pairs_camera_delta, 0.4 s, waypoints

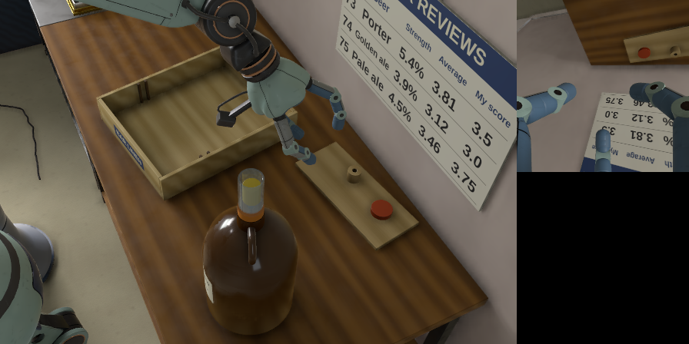R 86 -55 934, 53 61 59, 24 -77 59, 64, tips 0 -40 147, 35 20 147, -35 20 146. Base. Camera 1042, 2 -65 -76

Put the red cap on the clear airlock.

position x=+91 y=+22 z=+122 rotation rx=+5.3 ry=+5.2 rz=+3.4 grip=+1 thumb thumb_x=+0 thumb_y=+0 thumb_z=+0 index index_x=+0 index_y=+0 index_z=+0 middle middle_x=-1 middle_y=+0 middle_z=+1 | base forward=+0 left=+0 turn_left=+0.0
